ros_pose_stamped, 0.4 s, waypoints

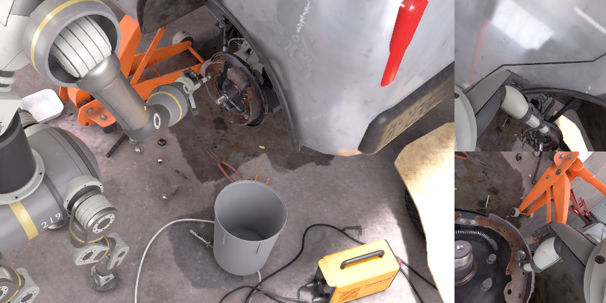R 727 -5 507, 99 0 -13, -8 80 -60, 33, tips 13 17 105, 13 89 104, 5 37 62, -8 34 56, -18 33 50. L 562 182 850, 54 -80 -26, -82 -57 3, 81, tips 13 10 103, 18 -89 104, 3 -89 105, -11 -90 102, -24 -88 86. Camera -178 -1057 1915, 43 43 -79, 75 -66 4
right_pose: {position: {x: 0.7269, y: -0.0049, z: 0.5074}, orientation: {x: -0.239, y: 0.711, z: -0.212, w: 0.626}}
right_gripper: {position: 0.0331}
right_thumb: {thumb_x: 0.0129, thumb_y: 0.0170, thumb_z: 0.1047}
right_index: {index_x: 0.0127, index_y: 0.0888, index_z: 0.1038}
right_middle: {middle_x: 0.0052, middle_y: 0.0367, middle_z: 0.0622}
right_ring: {ring_x: -0.0085, ring_y: 0.0335, ring_z: 0.0556}
right_little: {little_x: -0.0179, little_y: 0.0330, little_z: 0.0501}
left_pose: {position: {x: 0.5615, y: 0.1818, z: 0.8501}, orientation: {x: 0.708, y: -0.362, z: 0.533, w: 0.291}}
left_gripper: {position: 0.0806}
left_thumb: {thumb_x: 0.0126, thumb_y: 0.0103, thumb_z: 0.1033}
left_index: {index_x: 0.0177, index_y: -0.0890, index_z: 0.1043}
left_middle: {middle_x: 0.0033, middle_y: -0.0895, middle_z: 0.1053}
left_ring: {ring_x: -0.0106, ring_y: -0.0901, ring_z: 0.1021}
left_little: {little_x: -0.0236, little_y: -0.0879, little_z: 0.0857}

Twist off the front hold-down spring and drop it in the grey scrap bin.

right_pose: {position: {x: 0.7264, y: -0.0045, z: 0.5046}, orientation: {x: -0.222, y: 0.717, z: -0.196, w: 0.631}}
right_gripper: {position: 0.0239}
right_thumb: {thumb_x: 0.0129, thumb_y: 0.0250, thumb_z: 0.1027}
right_index: {index_x: 0.0127, index_y: 0.0708, index_z: 0.1078}
right_middle: {middle_x: 0.0052, middle_y: 0.0366, middle_z: 0.0612}
right_ring: {ring_x: -0.0085, ring_y: 0.0335, ring_z: 0.0546}
right_little: {little_x: -0.0179, little_y: 0.0330, little_z: 0.0491}
left_pose: {position: {x: 0.5616, y: 0.1816, z: 0.8500}, orientation: {x: 0.708, y: -0.362, z: 0.533, w: 0.291}}
